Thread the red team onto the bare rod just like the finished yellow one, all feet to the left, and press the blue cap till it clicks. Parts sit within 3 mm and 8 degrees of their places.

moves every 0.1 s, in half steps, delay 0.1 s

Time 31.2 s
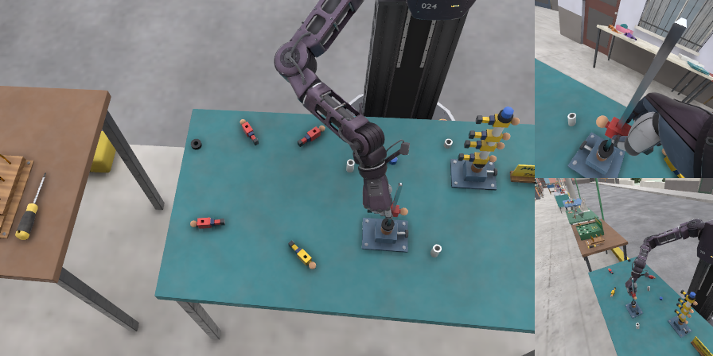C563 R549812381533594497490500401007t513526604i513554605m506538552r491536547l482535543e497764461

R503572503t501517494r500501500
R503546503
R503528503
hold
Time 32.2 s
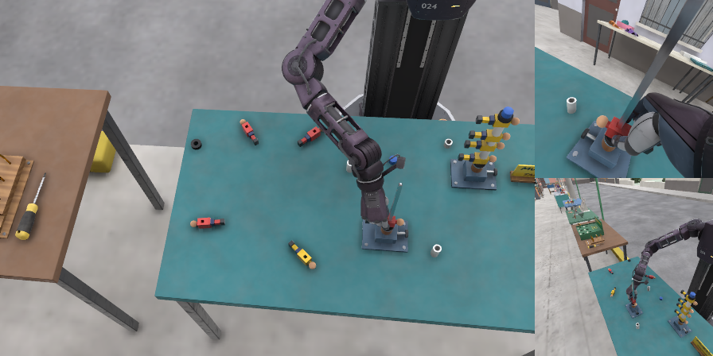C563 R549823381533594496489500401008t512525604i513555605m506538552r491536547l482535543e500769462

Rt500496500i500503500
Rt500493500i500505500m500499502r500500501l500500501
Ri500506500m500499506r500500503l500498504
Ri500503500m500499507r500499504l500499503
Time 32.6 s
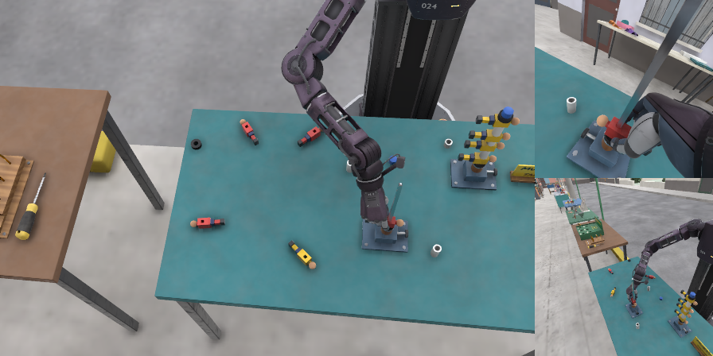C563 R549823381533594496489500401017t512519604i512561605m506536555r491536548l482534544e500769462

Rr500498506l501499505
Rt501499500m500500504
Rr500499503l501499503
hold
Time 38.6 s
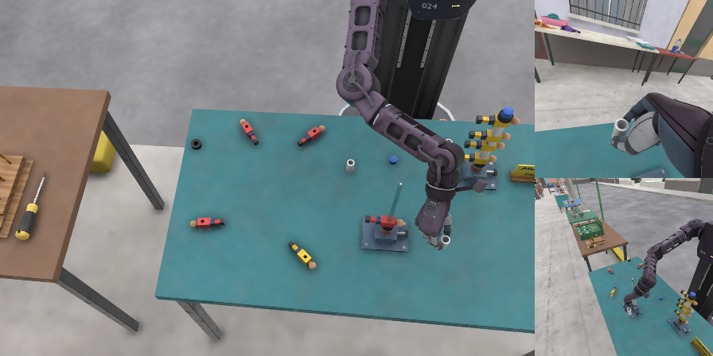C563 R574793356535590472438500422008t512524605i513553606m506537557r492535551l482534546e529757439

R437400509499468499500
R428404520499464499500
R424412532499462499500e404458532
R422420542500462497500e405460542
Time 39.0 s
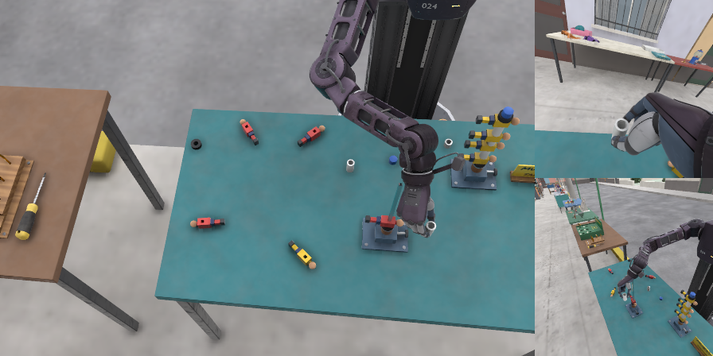C563 R560775359541589480457500410008t512524605i513553606m506537557r492535551l482534546e512750443

R422430554500462497500e407466550
R421440565500464497500
R429454574500466497500
R445468579500472497500
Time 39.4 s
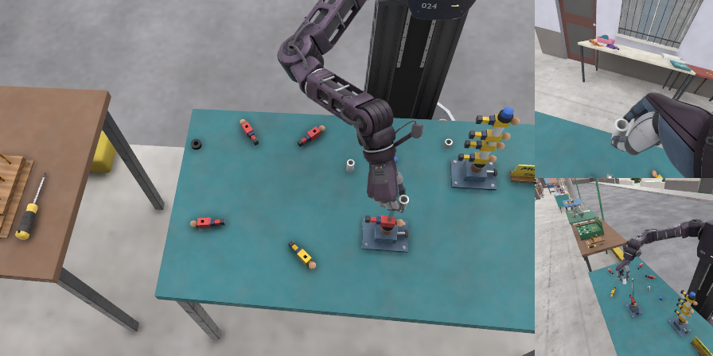C563 R546763371546588490479500402008t512524605i513553606m506537557r492535551l482534546e495744454

R470480568500480497500
R501488548500488497500
R516494526501494499500
R515498510
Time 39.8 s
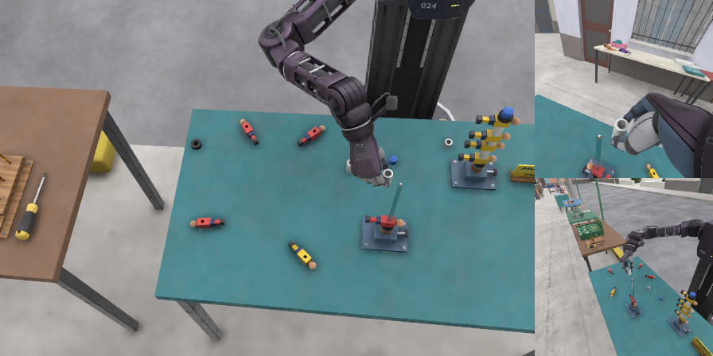C563 R542760381548587494489500401008t512524605i513553606m506537557r492535551l482534546e489744460

hold
hold
hold
hold
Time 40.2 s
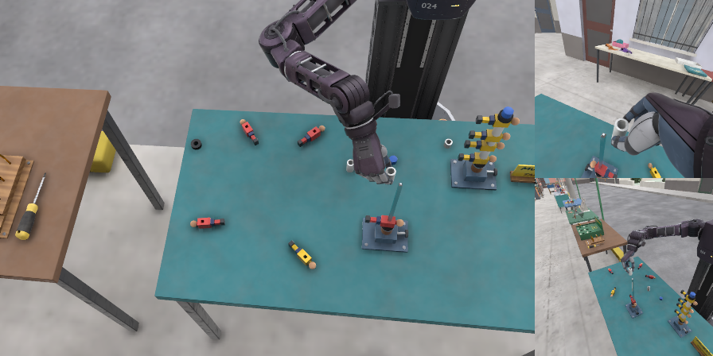C563 R543760381548588495489500401008t512524605i513553606m506537557r492535551l482534546e489744461

hold
R516500499
R527500497
R534502496
R533506497
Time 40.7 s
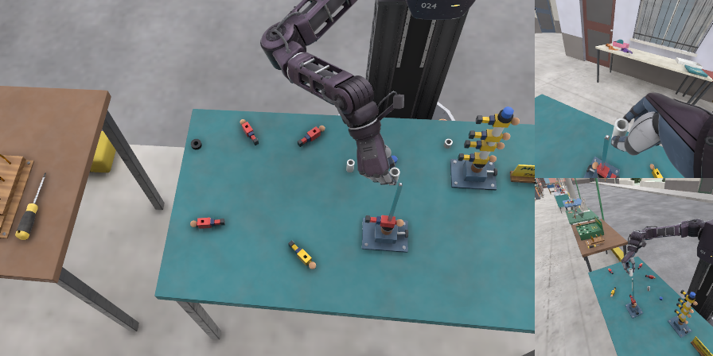C563 R547761381548588495489500401008t512524605i513553606m506537557r492535551l482534546e491744459

R523512498
R514514501
R504514502
R503516503
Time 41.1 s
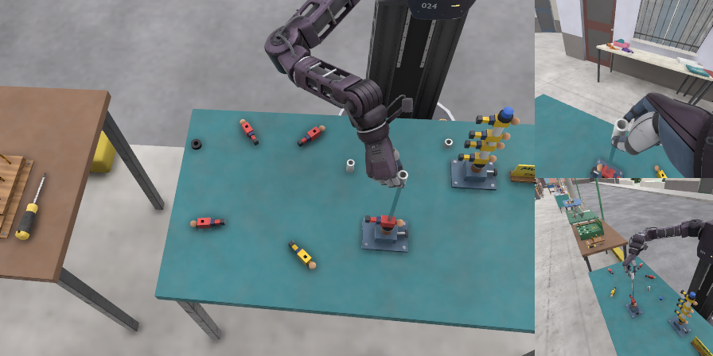C563 R550763380548588495489500401008t512524605i513553606m506537557r492535551l482534546e492745457

R501520501
R503528503
R501548501
R501572501e497528514
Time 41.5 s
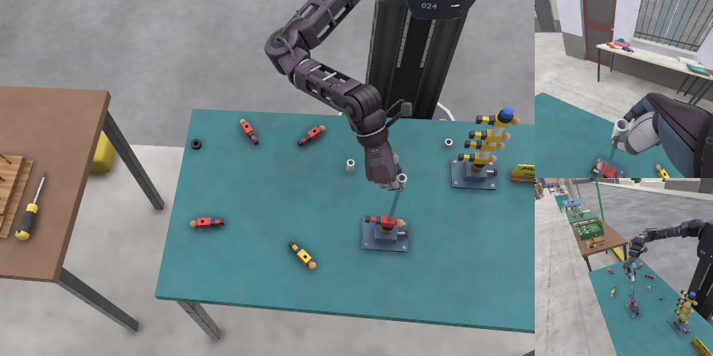C563 R550767380548588495489500401008t512524605i513553606m506537557r492535551l482534546e492747458

R501596501e499536514
R501610501
R501618501
R501618501
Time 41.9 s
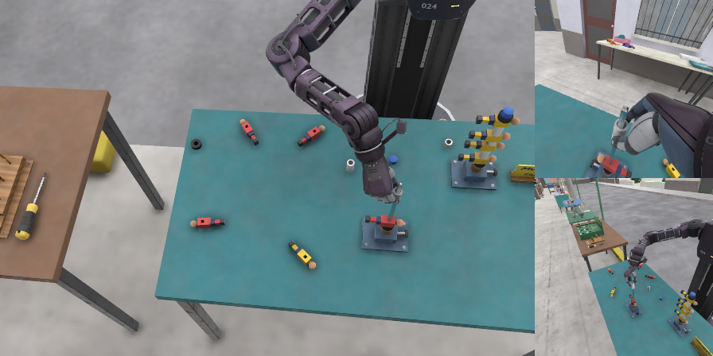C563 R550789380548588495489501401008t512524605i513553606m506537557r492535551l482534546e493757461

R503614503
R503606503
R501586501
R501562501
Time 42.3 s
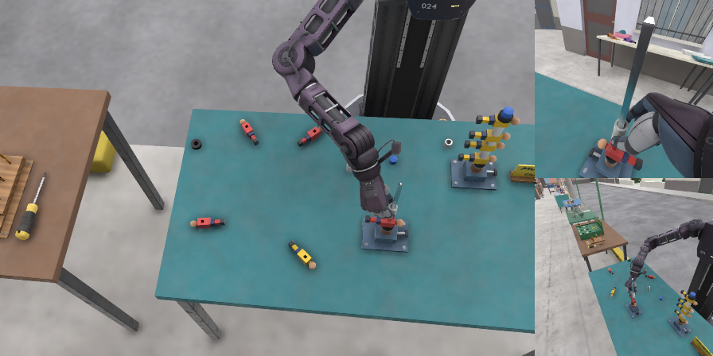C563 R550807380548588495489501401008t513524605i513553606m506537557r492535551l482534546e495764463

R501538501
R501522501
hold
hold
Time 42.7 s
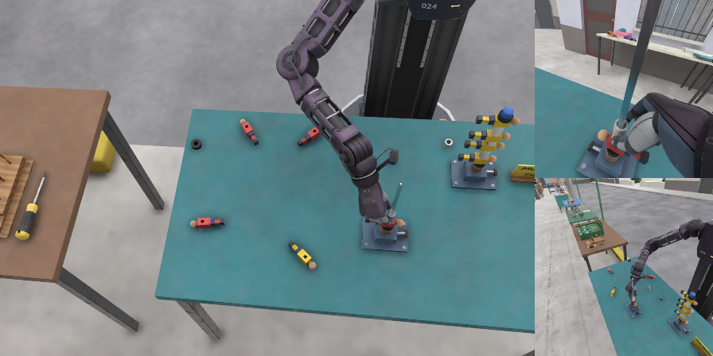C563 R550815380548588495489500401008t513524605i513553606m506537557r492535551l482534546e497768464

hold
Rt500503499i500497499
R501496501t500499500i500499500
Rt500498500i500502500
Rt500496500i500504500
Rt500493500i500509500m500500501r500500501l500500501
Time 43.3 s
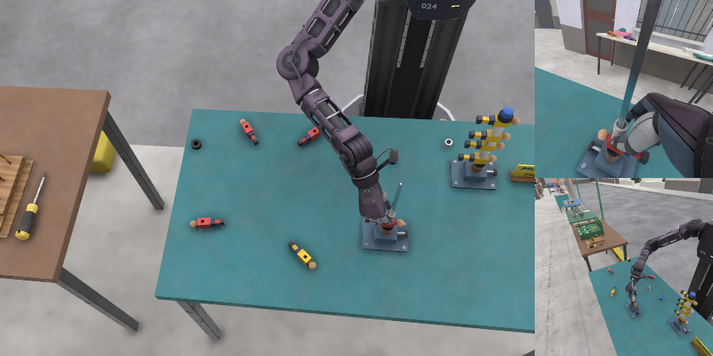C563 R550815380548588495489500401010t513523605i513554606m506537557r492535551l482534546e497768464

Rt500495500i500507500m500500502r500499502l500499502
Ri500503500r500499503
Rm500499504l501499502
R491494503t500490500i500509500r500500502
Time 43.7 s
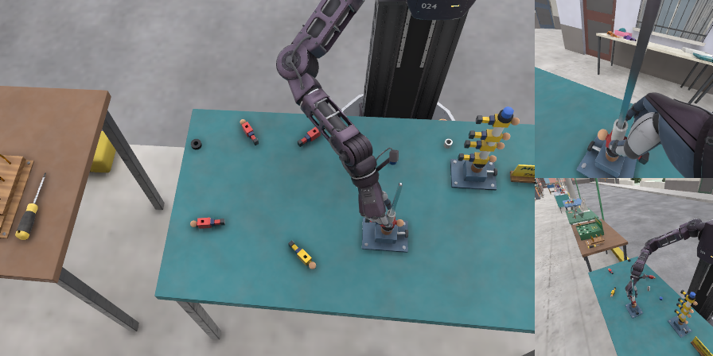C563 R550814380548588495489500401019t512517605i513562606m506537559r492534554l482533548e497768464

R469484507499498501500t500489500i500511500l500500501e477478510
R445482523500492503500l500500501
R429488550500478506500
R426502574500468506500
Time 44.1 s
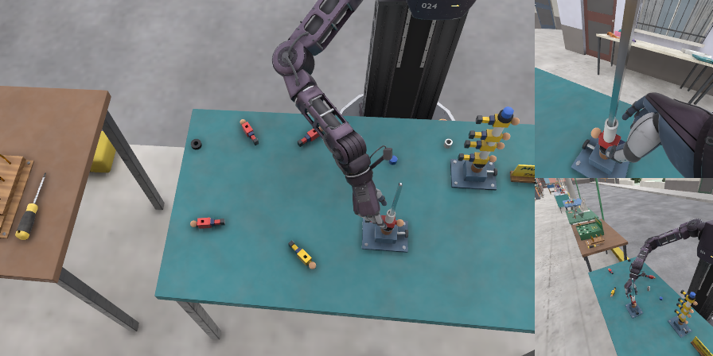C563 R543812383547588496492500400034t512507605i513572606m506536562r492534555l482533550e491763468

R429514588500462506500
R437524597501462504500
R441530598500466503500
R442534600500472503500
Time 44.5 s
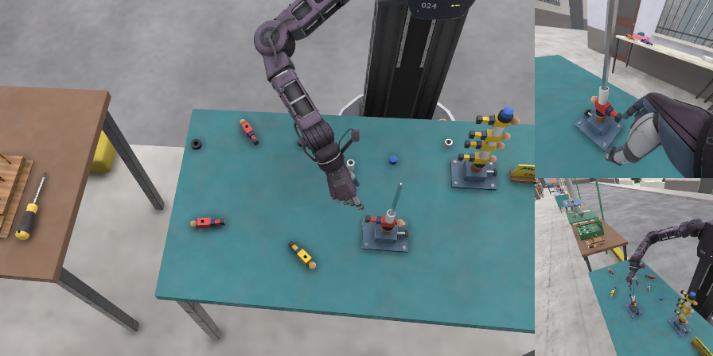C563 R531815397544590506513500401035t512506605i513572606m506536562r492534555l482533550e483759477

R444534601499474501500
R449532604500476503500
R452532607500474503500
R453532609500474503500
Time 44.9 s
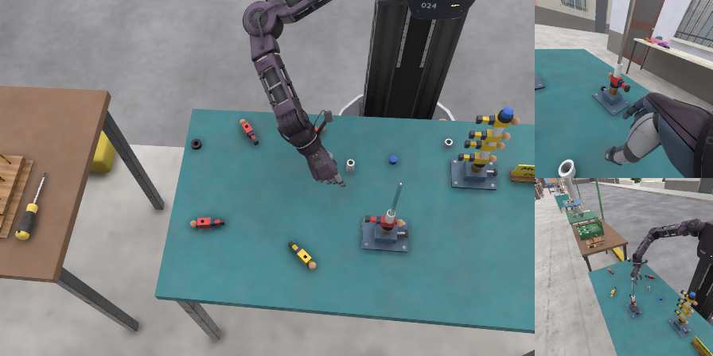C563 R518822419541590513531500405035t512506605i513572606m506536562r492534555l482533550e475755495

R453532609498474504500
R456534609498474504500
R460536610498474504500
R466538605498474504500
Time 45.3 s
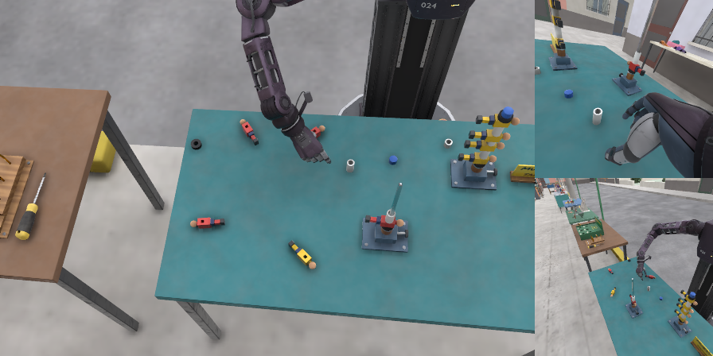C563 R510827437537591518545500411035t512506605i513572606m506536562r492534555l482533550e473751503

R474538592498478504500
R485536572500482503500
R494534552500488503500
R500526530
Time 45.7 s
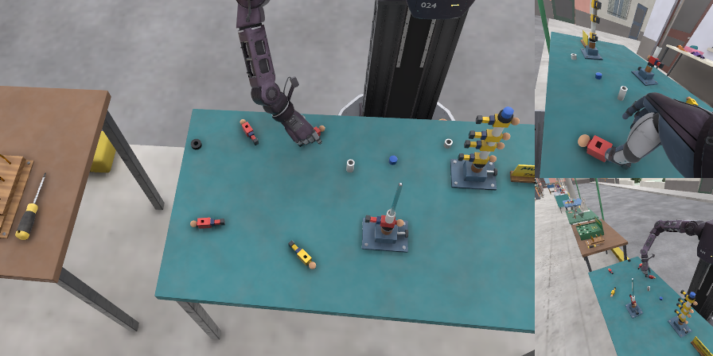C563 R504835456532592522557500418035t512506605i513572606m506536562r492534555l482533550e472748509

R504514513
hold
hold
hold
hold
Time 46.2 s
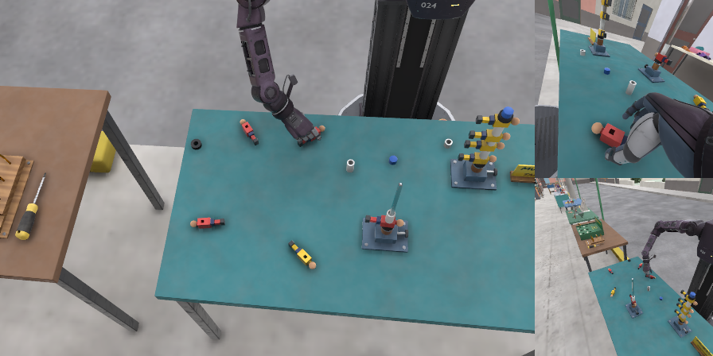C563 R504838459530593523559500419035t512506605i513572606m506536562r492534555l482533550e472749510

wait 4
R507518502t500512500i500491500
R511534503500502500500e507528493
R510536505t500511500i500491500e507528493
R504522502500502500500t500511500i500486500
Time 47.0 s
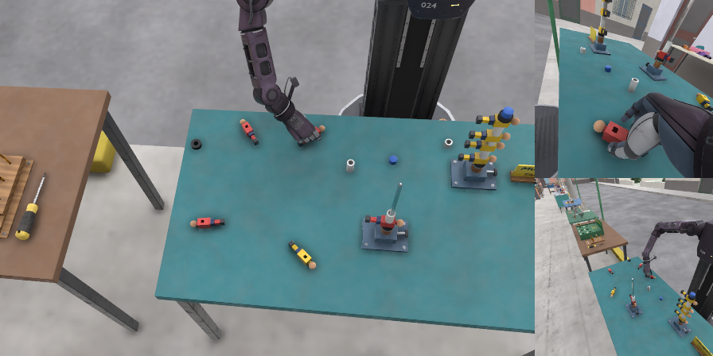C563 R505842460531592522559500419022t512516605i513564606m506536562r492534555l482533550e472751510

Rt500510500i500492500
R503502500t500504499i500492499
Ri500495499
Rt501506498i502488497
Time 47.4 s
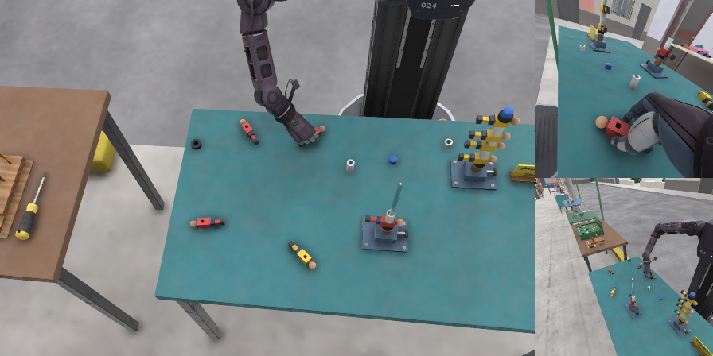C563 R505844460531592522558500419010t512523604i513554606m506536562r492534555l482533550e473753509

Rt502515496i503483495m500500498r500500497l501500498
Rt502521493i503480492m500500497
Rl501500498
R501486499i503482493m500500497r500500498l500500498
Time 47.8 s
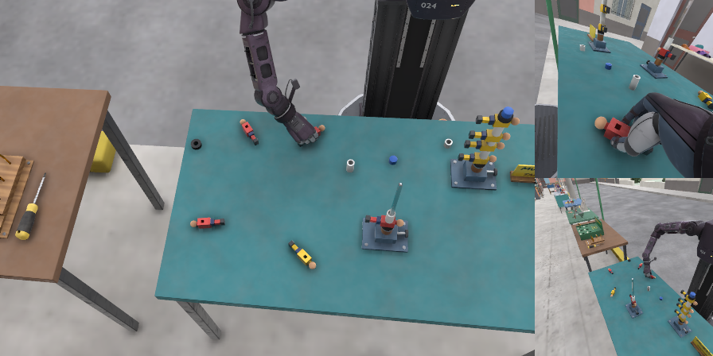C563 R506844460531592522558500419008t512524604i513552605m506536559r492534553l483533548e473753509

R503462494t502519494r500500498
R508436479t502518494i503483493m500500497r500500498l500500498
R516416458500502500500t502517495i503484494r500500498
R522408436500504500500t502516495i503485495m500500497r500500498l501501498
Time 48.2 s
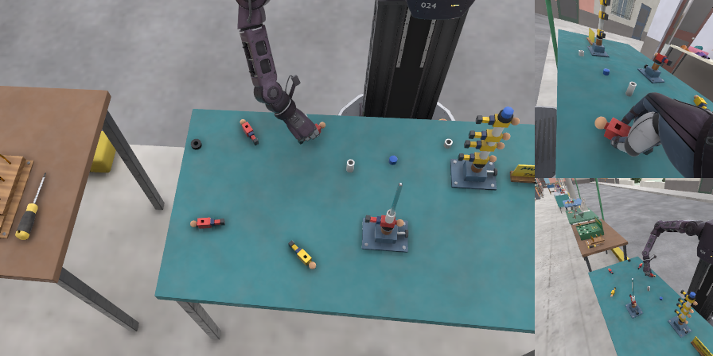C563 R507834457531592522558500419008t512524604i513552605m506536556r492534550l482533546e471746509

R527408420t502515495r500500498
R530414415501506499500t502515496i502486495m500500498r500501498l500501498
R532418413500508497500m500501498
R532418413500510497500t502514496
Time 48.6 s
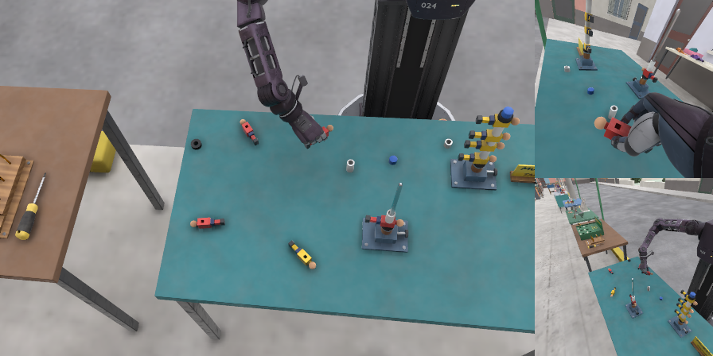C563 R511819443532592522556500417008t512524604i514552606m506537554r492534548l482534544e471744507

R532418413500512500500r499501499l500501499
R533418412500514500500
R534418414500518500500
R534418416500520497500
